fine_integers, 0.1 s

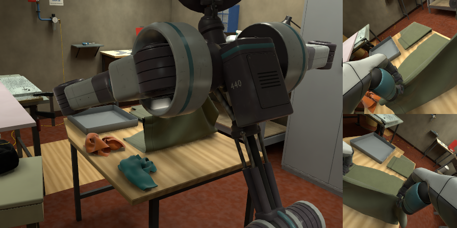R 646 -394 986, -13 0 -99, 99 1 -13, 0, tips 21 54 151, 28 71 155, 6 67 153. L 642 -167 911, -14 -1 -99, -99 1 14, 0, tips 22 -53 150, 30 -70 154, 6 -67 152. Base. Camera -604 647 1372, 78 -54 -31, -56 -83 3
64603,-39388,98635,-21479,-21589,1426,0,2116,5405,15070,2782,7107,15460,570,6736,15285,64249,-16671,91066,21413,-21531,-1366,0,2210,-5304,15023,2968,-7035,15381,637,-6665,15156,0,0,0

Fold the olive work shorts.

64600,-39402,98675,-21480,-21586,1427,0,2474,7665,14065,2860,4931,14551,646,6040,14907,64242,-16659,91068,21416,-21531,-1374,0,2489,-7430,14062,2899,-5124,14582,596,-6313,14990,0,0,0
